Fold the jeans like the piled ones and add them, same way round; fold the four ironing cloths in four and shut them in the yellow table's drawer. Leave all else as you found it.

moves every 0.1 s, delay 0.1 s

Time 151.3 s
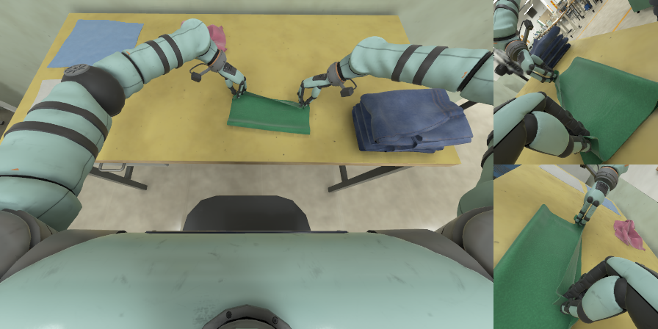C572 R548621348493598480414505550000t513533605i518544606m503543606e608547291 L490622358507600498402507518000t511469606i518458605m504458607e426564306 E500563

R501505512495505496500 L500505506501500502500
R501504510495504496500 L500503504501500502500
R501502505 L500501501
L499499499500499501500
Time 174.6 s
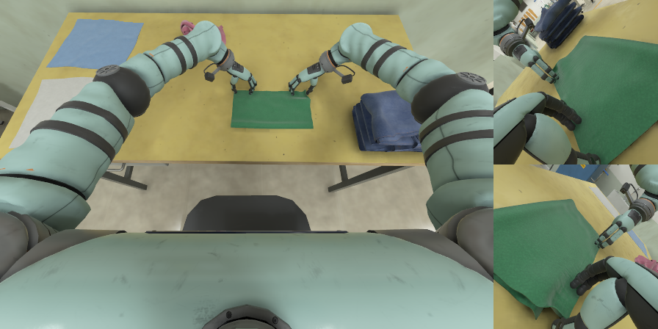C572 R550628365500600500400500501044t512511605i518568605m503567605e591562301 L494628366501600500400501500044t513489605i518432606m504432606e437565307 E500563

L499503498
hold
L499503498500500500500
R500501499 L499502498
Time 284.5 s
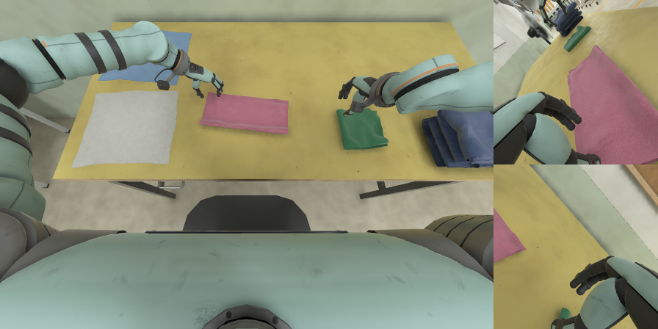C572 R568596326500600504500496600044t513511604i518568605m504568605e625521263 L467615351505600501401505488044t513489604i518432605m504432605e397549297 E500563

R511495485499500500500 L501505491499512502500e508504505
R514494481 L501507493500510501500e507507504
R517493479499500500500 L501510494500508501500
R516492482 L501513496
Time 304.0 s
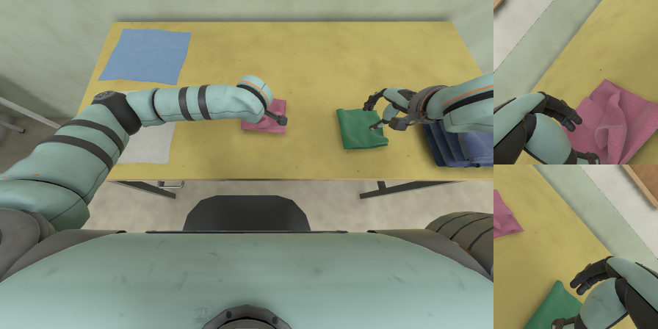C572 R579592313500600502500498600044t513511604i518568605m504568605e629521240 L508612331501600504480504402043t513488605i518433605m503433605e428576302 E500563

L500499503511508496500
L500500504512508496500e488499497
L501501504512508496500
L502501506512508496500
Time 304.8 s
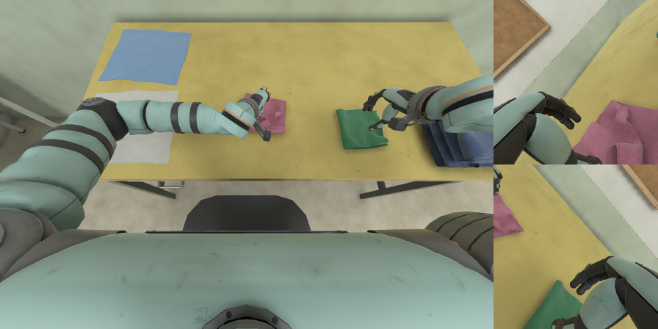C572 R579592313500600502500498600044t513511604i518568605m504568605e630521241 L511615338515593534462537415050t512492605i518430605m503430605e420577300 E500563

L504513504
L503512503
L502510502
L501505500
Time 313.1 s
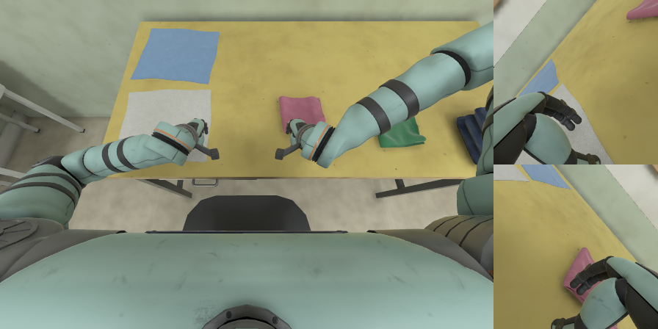C572 R532616309500600502500498600044t513511604i518568605m504568605e591532303 L464616309500600502500502400045t512490605i518432605m503432605e392591272 E500563

B496567500
B496567500
B496565500
B497562500
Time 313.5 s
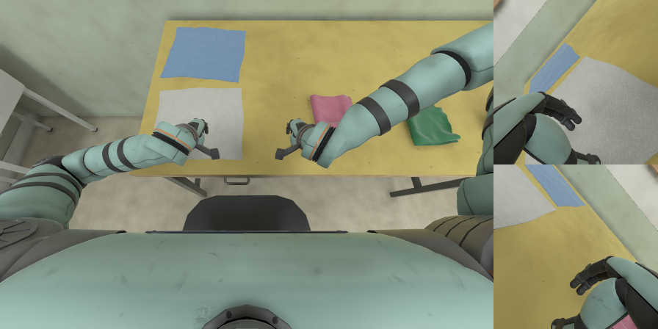C572 R533616309500600502500498600044t513511604i518568605m504568605e592532303 L465616309500600502500502400045t512490605i518432605m503432605e393591272 E500563

B497557500
B497552500
B497545500
B498538499
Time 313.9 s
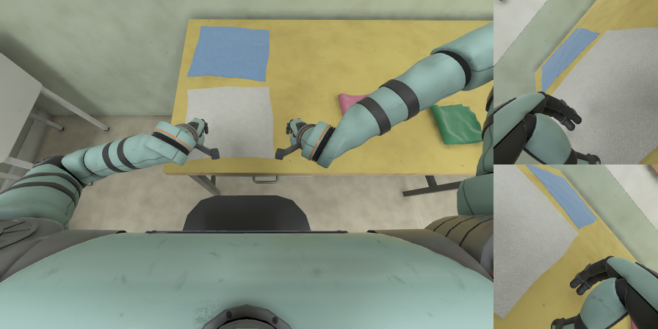C572 R533616309500600502500498600044t513511604i518568605m504568605e593532303 L465616309500600502500502400045t512490605i518432605m503432605e394591272 E500563

B498529500
B499520500
B499511500
hold
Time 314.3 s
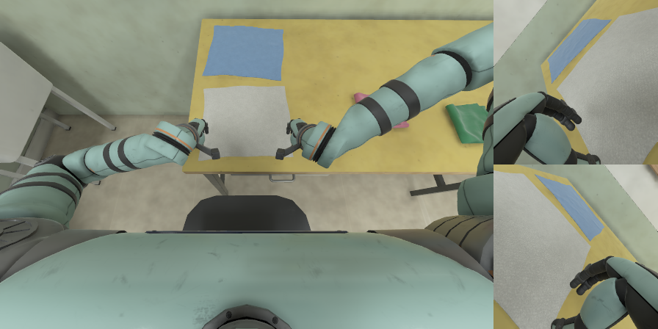C572 R533616309500600502500498600044t513511604i518568605m504568605e593532303 L466616309500600502500502400045t512490605i518432605m503432605e395591272 E500563

hold
hold
hold
hold
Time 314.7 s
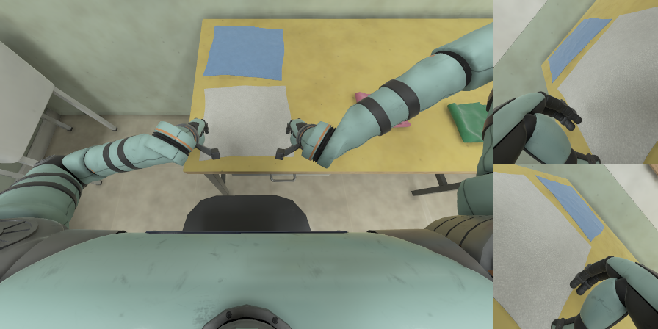C572 R533616309500600502500498600044t513511604i518568605m504568605e591532303 L465616309500600502500502400045t512490605i518432605m503432605e393591272 E500563

hold
hold
hold
R501505499 L501504497
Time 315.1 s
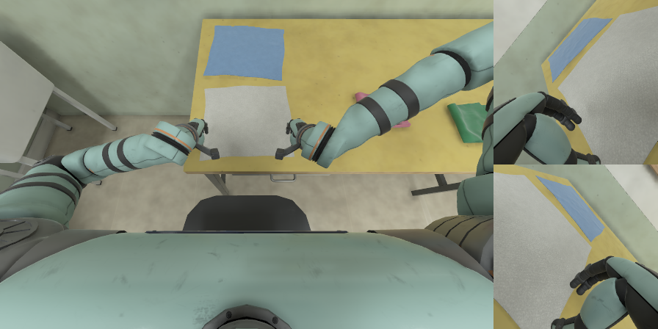C572 R533616309500600502500498600044t513511604i518568605m504568605e592532303 L465616309500600502500502400045t512490605i518432605m503432605e393591272 E500563

R500511499500499500500 L500511494500499500500
R499514498500498500500e504519500 L500514493500498500500
R500516498500498500500e508525497 L501515493
R501515498 L501514494500499500500
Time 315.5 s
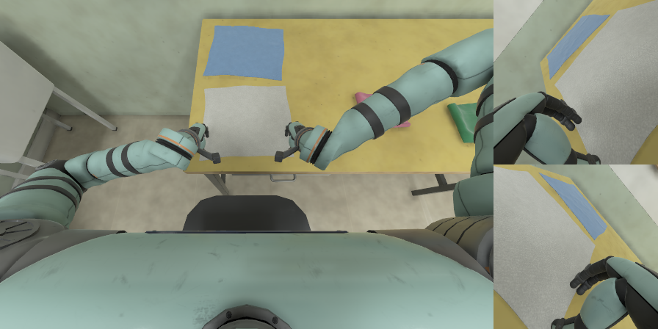C572 R533621309500600502499498600044t513511604i518568605m504568605e592536303 L465621307500600502502502400045t512490605i518432605m503432605e393593269 E500563

R501512498500499500500 L501513494
R500507499 L500507496500499500500
hold
hold
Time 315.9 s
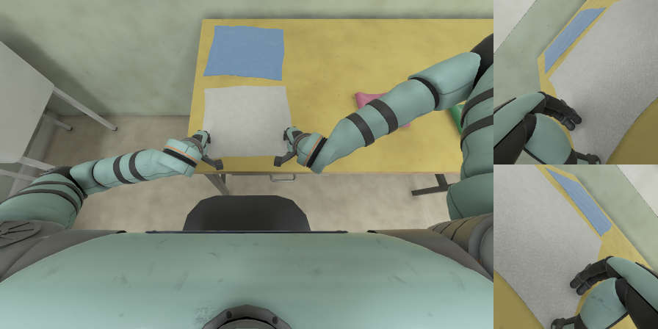C572 R533627308500600502497498600044t513511604i518568605m504568605e593543303 L465626305500600502503502400045t512490605i518432605m503432605e393595267 E500563

hold
R500500499 L500500499
R500502499 L500502499
R500502499 L500503499
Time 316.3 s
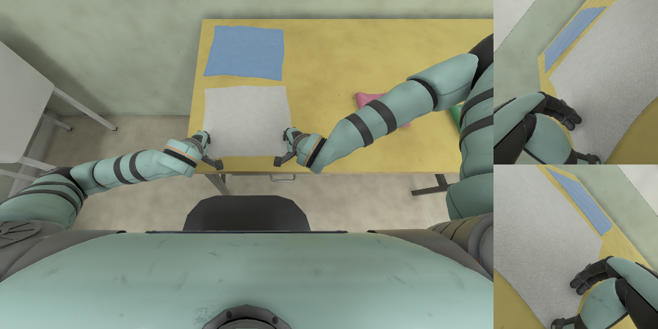C572 R533627308500600502497499600044t513511604i518568605m504568605e593543303 L465627305500600502503502400045t512490605i518432605m503432605e393595267 E500563

R500503499 L500503499
R500503499
hold
R500501500
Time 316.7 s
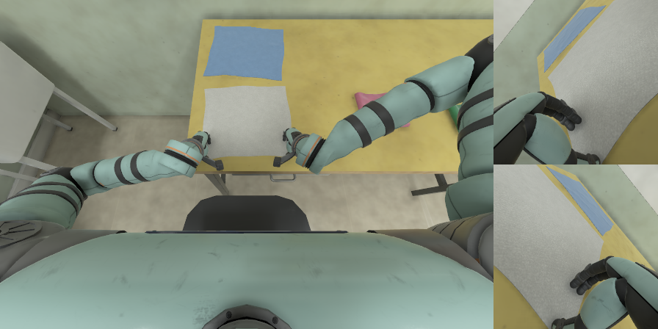C572 R533628309500600501497499600044t512511604i518568605m504568605e593544304 L465628306500600502503502400044t512489604i518432605m503432605e393595267 E500563

hold
Rt501499500
L500500499
Rt501499501
Rm500501501
Lt501501500
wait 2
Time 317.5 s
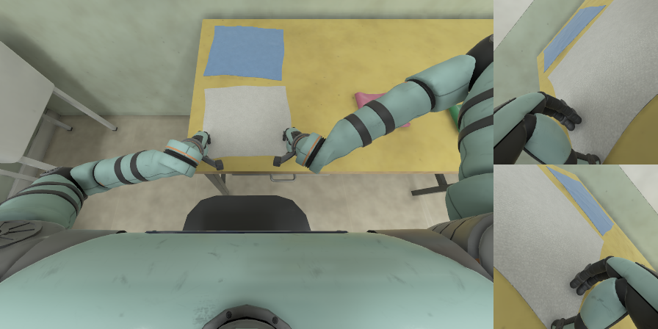C572 R533628309500600501497499600044t512511605i518568605m504568605e593544303 L465628305500600502503502400044t513489604i518432605m503432605e393595267 E500563

Rt501504500i500495500m500495500 L500501500t500495500i500505500m500505500
R501501500 L500501501
R501501502i500495500m500495500 L500500502i500505500m500505500
R500501503t500504500i500495500m500494500 L500500503i500505500m500505500
R500501503t500505500i500495500m500495500 L500501503t500495500i500505500m500505500
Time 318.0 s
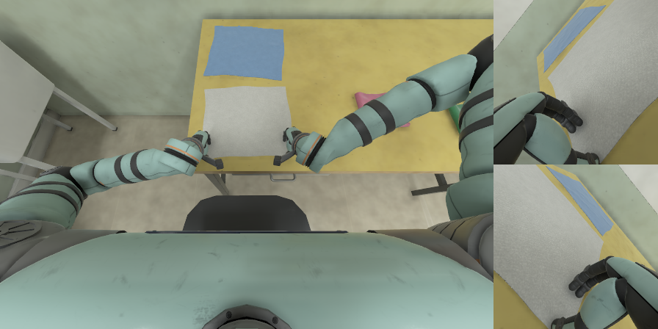C572 R533628310500600501497499600039t513511605i518563605m504563605e593544303 L465628306500600501503501400037t512487604i518437605m503437605e393595267 E500563

R500501502i500495500m500495500 L500501502i500505500m500505500
R500501502t500505500i500495500m500495500 L500501502i500506500m500505500
R500500503t500506500i500495500m500495500 L500500503t501495500i500506500m500505500
R501501503t501506500i500495500m500495500 L500500503t501495500i500506500m500505500
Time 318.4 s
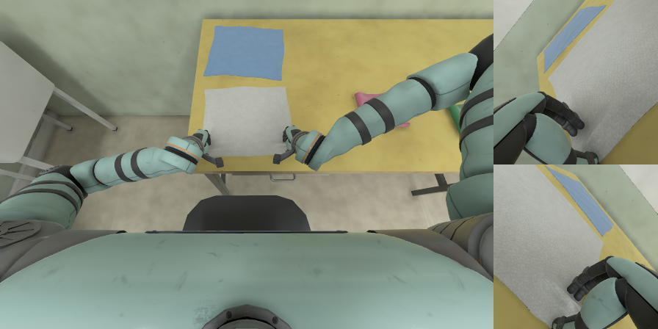C572 R532628311500600501497499600031t512513605i518557605m504557605e593543303 L465628307500600501503501400030t512486604i518443606m504443605e393594268 E500563

R501501503t501507500i500495500m500494500 L500501503t500495500i500506500m500505500
R500501503t500508499i500495500m500495500 L500501502t500495500i500506500m500505500
R500501502t500508499i500495500m500494500 L500500502t500494500i500506500m500505500
R501501502t500508500i500495500m500494500 L500500503t500494500i500507500m500505500
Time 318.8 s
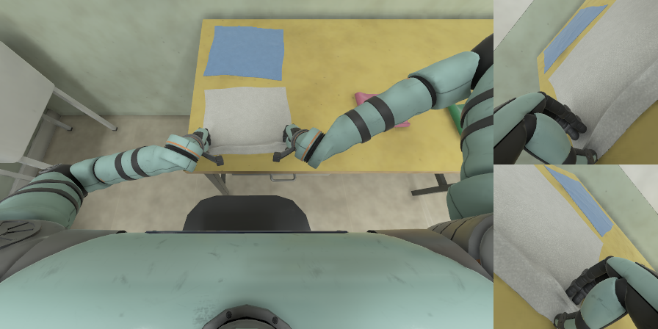C572 R532628312500600501497499600020t512519605i518551605m504551605e593543303 L465628308500600502503502400020t512482605i518449606m504449605e393594268 E500563

R501501503i500495500m500495500 L500501503t500494500i500507500m500505500
R500501502t500506500i500495500m500495500 L500501502t500493500i500507499m500505500
R500501502t500507500i500495500m500495500 L500501502t500493500i500507498m500505500
R501501502t501508499i500494499m500494499 Lt500493500i500506498m500505500
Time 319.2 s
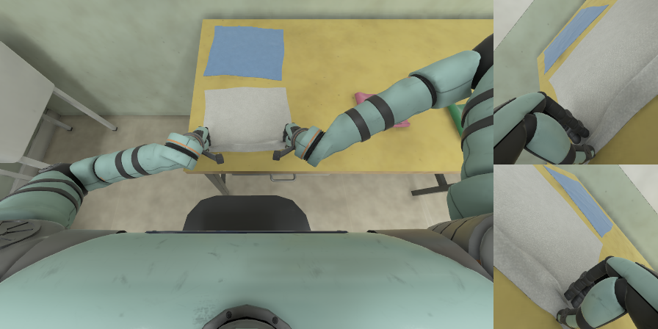C572 R532628313500600501497499600009t512523605i518546606m504545606e593543303 L465628310500600502503502400008t512477605i518457606m504455605e393594269 E500563

Rt501509499i500494498m500494499 L500501501t501492500m500505500
Rt501504499i500495498 Lt501497499m500506499
Rt501512497i499495498m500497498 Lt501489497i499504499m500503499
Rt503525491i498488495m501493496 L500501500t503475491i498513494m501507496
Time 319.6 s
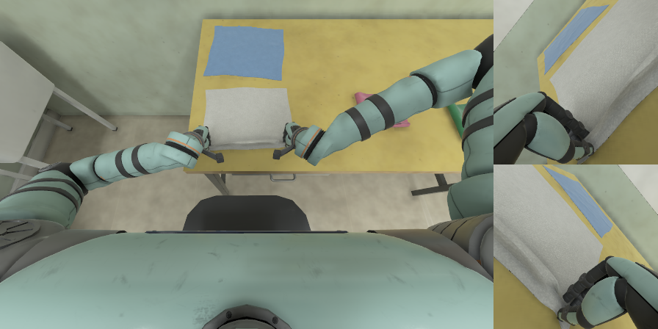C572 R533627314500600502497498600004t512525606i518542605m503541606e594543303 L465628310500600502503502400001t512474605i518460605m503460605e393593269 E500563

Rt505536483i497480490m501489493 Lt504465483i497520489m501509494
Rt506537480i497478488m501489493 Lt505463480i497521487m501510493
Rt506535481m500489493 Li497522487
Rm501488493 Lt505464481
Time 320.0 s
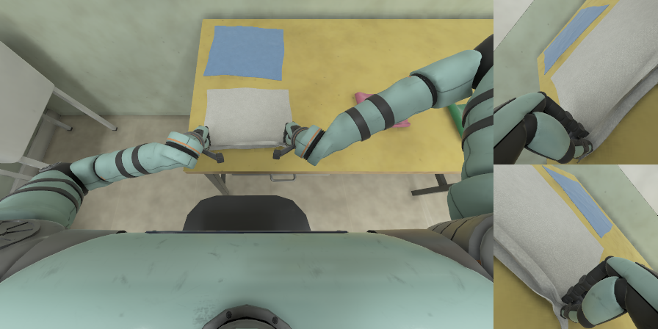C572 R532627314500600502497498600000t511530604i518539604m503541605e594543303 L465628310500600502503502400000t513471605i518460605m504462604e393593269 E500563

R501502498500500500500 Lm501509495
Rt506534482 Lm501509495
Lt504464481m501510495
Ri497479488 Li496523486
R501501499m502487493
Lt504464480
Rt506534481i497479487
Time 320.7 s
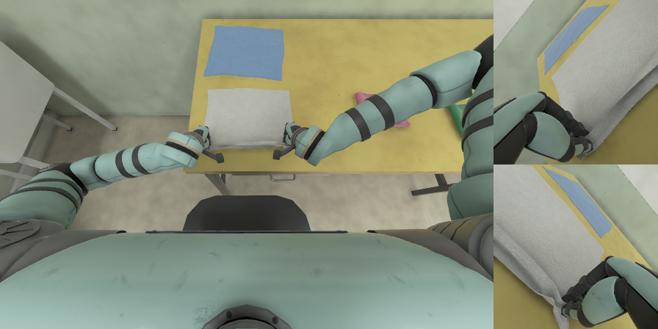C572 R532627314500600502497498600000t511531604i518539605m503541605e594543303 L465628310500600502503502400000t513470605i518460605m504462604e393593269 E500563

R501499501498500500500t507535481i497479487m502487492 L500496501499501500500
R501494504497501500500 L500490505497502500500
R501489506496502500500 L500486508495502500500
R501486507494502500500 L500484509494501500500
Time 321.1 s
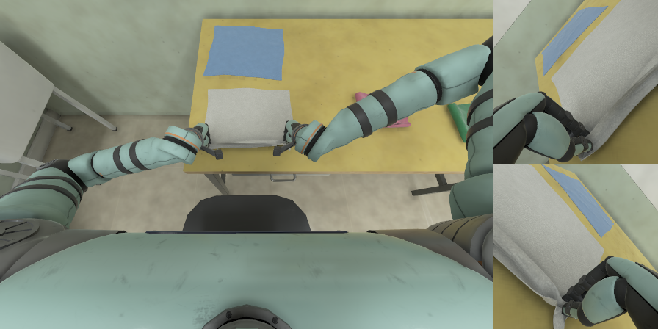C572 R533626314500600499498501600000t511533604i518540605m503540606e594541303 L465625311500600498501498400000t513470605i518460605m504463604e393592270 E500563

R502486508493502500500 L499484511494501500500
R502487510493501499500 L499484513493501500500
R501487512492500499500 L500484515492501500500
R500487513491500500500 L500485516491500500500
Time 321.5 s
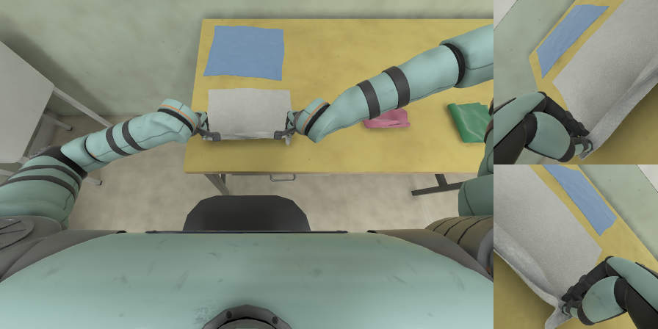C572 R533620319500599488500512599000t511533604i518540605m503540606e595533302 L465619317500599488500488401000t513470605i518460605m504463604e394588277 E500563

R501488514490500500500 L499485518490500500500
R501488515490500500500 L499486520490500500500
R500490516489500500500t506532482 L500489521489500500500
R501494517488500500500 L500492523489500500500m501510494
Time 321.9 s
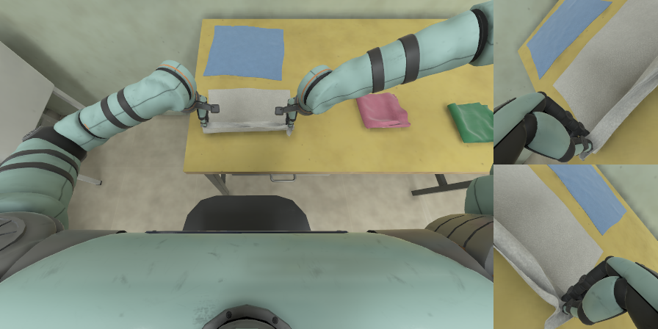C572 R533616325500596473500527596000t511534604i518541605m503540606e594526300 L465613325500596473500473404000t513470605i518460605m504463604e397581285 E500563

R501497519489500500500e489496505 L500496524489500500500
R500500520489500500500e488502507 L500500524489500500500
R500502520489500500500e488509508 L499502524490500500500t504464480
R500503520490500500500 L500504523490500500500
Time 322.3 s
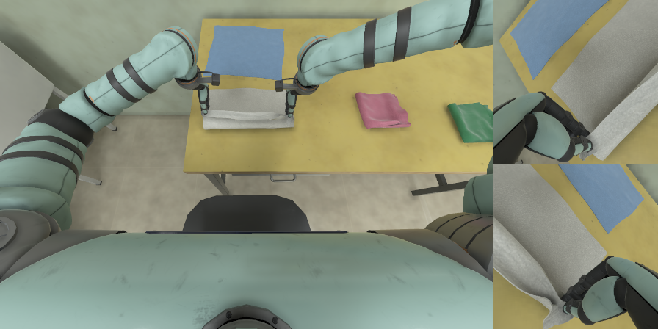C572 R533615333500590456501544590000t511535604i518541605m503541606e590524302 L465612335500590456500456410000t513470605i518460605m503464604e402576292 E500563

R501504519490500500500 L500505521490500500500
R501506517489500500500 L500507520490500500500
R500506517490499500500 L500508519490500500500
R500507515490500500500 L500510518490500501500
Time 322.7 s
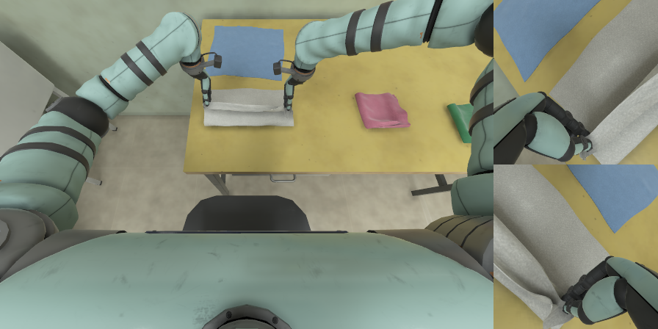C572 R533618341500581441500559581000t511535604i518541605m503541606e585531306 L465615345500581441500441419000t514469605i518460605m503464604e411574298 E500563

R500508513491500500500 L500511516491500501500
R501507512492500500500 L500510514492500500500
R501506511492500500500 L500509512492500500500
R500506508492500500500m502486492 L500508511493500500500
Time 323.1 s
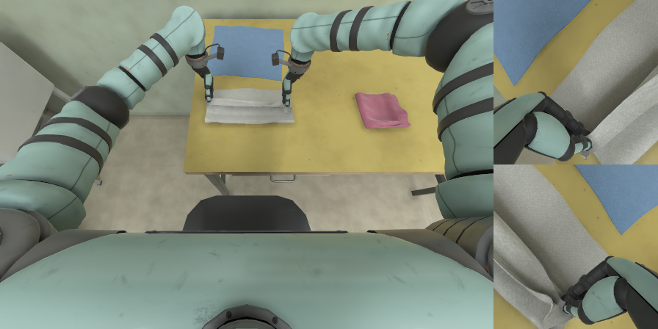C572 R533621347500571430500570571000t511535604i518541605m503541606e577539309 L465620352500571430500430429000t514468605i518459605m503464604e423572302 E500563

R500504504495500500500 L499505507496500500500
R500501501 L499501501
hold
hold
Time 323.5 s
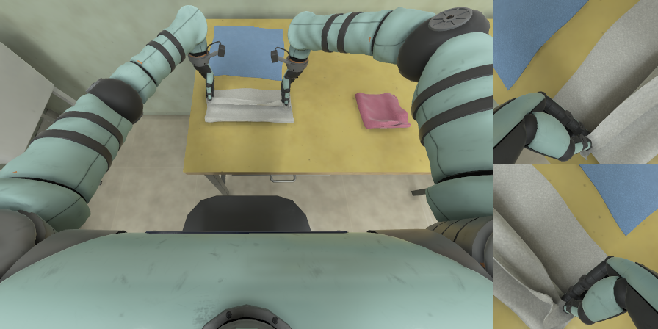C572 R533623349500566425500575566000t511535604i518541605m502541606e571545310 L465623354500567426499426433000t514468604i518459605m503464604e431570305 E500563

hold
hold
hold
hold
L499498497
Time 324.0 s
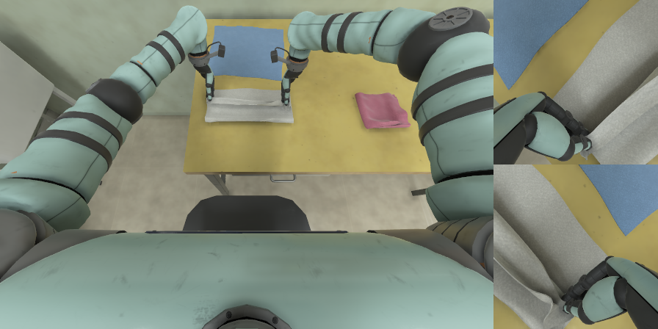C572 R533623350500567425500575567000t511535604i518541605m502541606e571545310 L465623354500567426500426433000t514468604i518459605m503464604e431570305 E500563

hold
hold
hold
hold
R501498500 L500498500
